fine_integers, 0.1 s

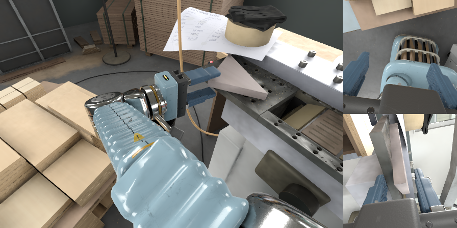R 262 -304 621, -14 -99 0, 0 0 100, 46. L 424 203 604, 0 0 -100, 0 -100 0, 94. Camera 38 -45 872, 57 -39 -73, -57 -82 0
26243,-30354,62146,15678,-1125,-1154,4569,42428,20339,60423,31408,-5,-37,9400

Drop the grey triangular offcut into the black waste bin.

26280,-30379,62136,15672,-1107,-1134,4569,42413,20359,60414,31415,-3,-17,9400
